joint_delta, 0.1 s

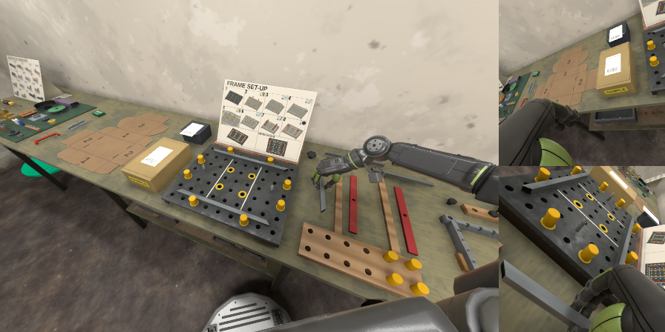R joints 85 76 -102 92 122 -52 -64, 444 -358 884, 0 0 -100, 43 90 0, 10, tips 15 34 124, 24 58 125, 6 59 125, -9 40 60, -20 39 54. L joints 74 107 -34 120 104 -86 20, 302 430 1179, 0 0 -100, -100 0 0, 96, tips 15 12 123, 21 -106 124, 4 -106 125, -13 -107 122, -28 -104 102. Torso joints 417. Base. Head -10 45. Camera 101 -15 1389, 70 -12 -71, -18 -98 0

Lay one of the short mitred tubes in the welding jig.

R547515530523481439557490t502517494i499491496m499493497r500501497l500500499 B500500500 E500500
